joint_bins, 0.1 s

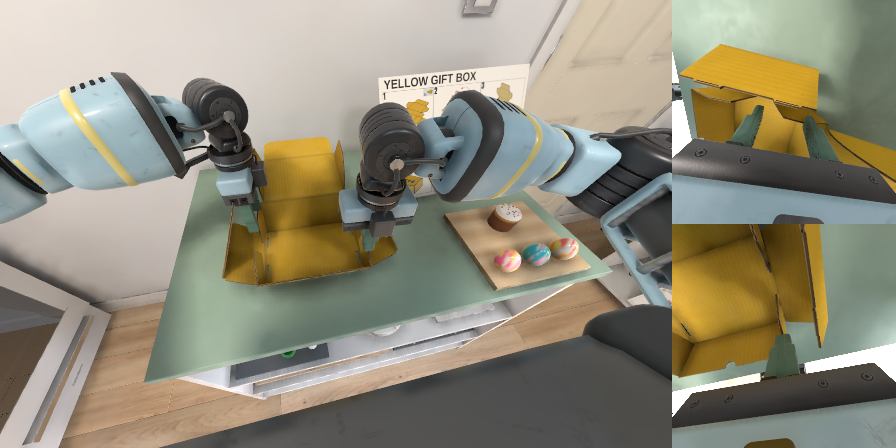R joints 116 37 -82 117 -91 96 -97, 439 -128 98, 0 1 -100, -5 -100 -1, 0. L joints 125 19 -94 79 -81 92 -32, 555 83 100, -10 0 -99, 99 -3 -10, 56. Torso joints 358. Base. Head -12 50. Camera 205 -16 455, 63 -13 -76, -21 -98 0

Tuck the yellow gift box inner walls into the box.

127 127 127 124 127 127 125 0 128 131 128 135 127 127 133 129 128 128 128 128 128 128
